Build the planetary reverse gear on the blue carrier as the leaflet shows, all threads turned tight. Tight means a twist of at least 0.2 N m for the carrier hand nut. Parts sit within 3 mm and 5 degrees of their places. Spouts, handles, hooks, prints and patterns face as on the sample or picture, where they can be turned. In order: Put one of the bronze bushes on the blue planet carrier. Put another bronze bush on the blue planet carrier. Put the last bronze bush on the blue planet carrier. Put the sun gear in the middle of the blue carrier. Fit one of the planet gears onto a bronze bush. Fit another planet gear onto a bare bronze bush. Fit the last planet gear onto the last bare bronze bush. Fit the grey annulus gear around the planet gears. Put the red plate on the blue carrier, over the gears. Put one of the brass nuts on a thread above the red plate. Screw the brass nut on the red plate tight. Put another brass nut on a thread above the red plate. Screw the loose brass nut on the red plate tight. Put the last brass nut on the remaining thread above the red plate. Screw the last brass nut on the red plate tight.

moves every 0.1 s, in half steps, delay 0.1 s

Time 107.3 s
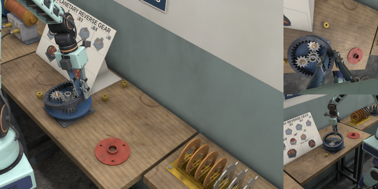C540 R459706493523597490590475464019e413576446

R503504500504500505500
R503504500504500505500
R503504500502498507500
R502504501502498507500
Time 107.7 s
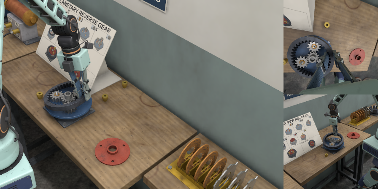C540 R460708494518598492591480465019e415576446

R503504500502498507500
R501504498502500507500
R501504498502500507500
R501506498502500507500
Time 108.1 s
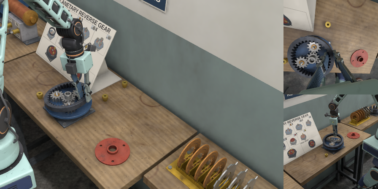C540 R460710494514599494593485465019e418577446

R502506497504500508500
R502506497504500508500
R503506500502500507500
R501506498502500507500
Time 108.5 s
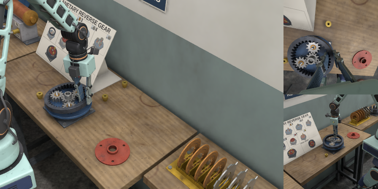C540 R461712493508600497593491465019e422578447

R501506498502500507500
R501504498502500507500
R501504498502500507500
R501504498502500507500
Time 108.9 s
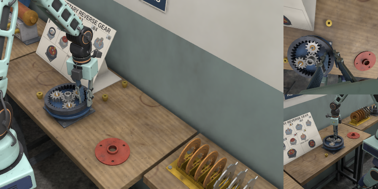C540 R461714493503600499594497465019e425578447

R501506498502500507500
R503506500502500507500
R503504500504500505500
R501500498
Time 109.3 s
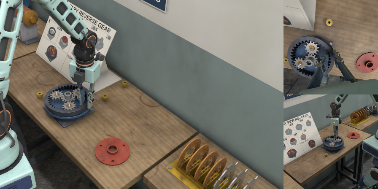C540 R462717493498600501594502465019e429579447

R501496498500502500500
hold
hold
R500500500500500500510
hold
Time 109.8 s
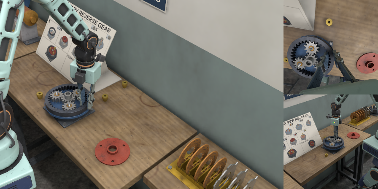C540 R462717493498600501594502465020e429579447

hold
hold
R498494499
R500482500
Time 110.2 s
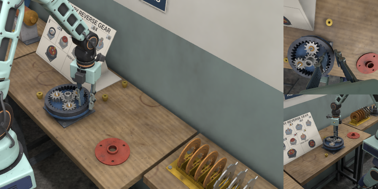C540 R462717493498600501594502465030e429579447

R501464498
R501446496
R510442483500502500528
R526456457500504500500
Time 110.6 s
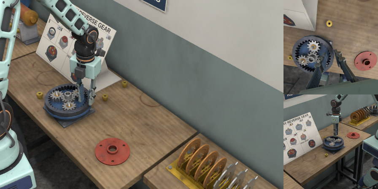C540 R462707492498600501594502465030e426575440

R542476434500508500500
R552490419498510499500
R555498412498512499500
R557502410498512499500
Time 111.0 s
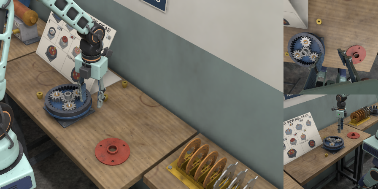C540 R472703477499600501591502459058e428572431

R557504410498512499500
R555510412498512499500
R553524418498512499500
R545540429498510499500
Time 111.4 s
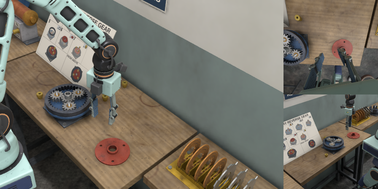C540 R484704458499600501587501451058e433572427

R534552448498508499500e538518523
R519554471498506499500
R508544489
R502530497
